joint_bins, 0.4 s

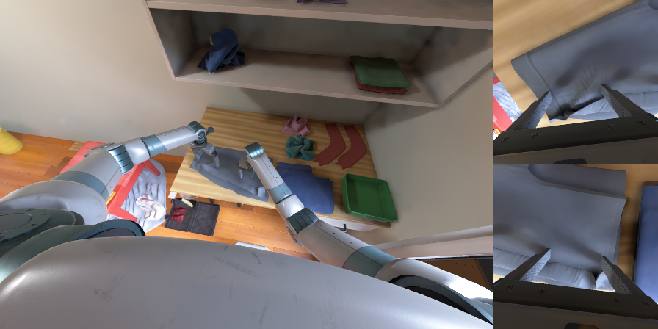R joints 24 -9 -38 74 8 -97 49, 532 56 822, 0 0 -100, -17 -98 0, 120. L joints 45 39 -70 75 59 -71 20, 605 333 822, 0 0 -100, -26 -96 0, 120. Torso joints 932. Base. Head 10 58. Camera 124 15 1642, 52 9 -85, 17 -98 0

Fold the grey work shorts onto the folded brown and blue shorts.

125 129 128 131 128 129 128 240 127 129 128 129 129 128 128 240 128 128 128 128 128 128
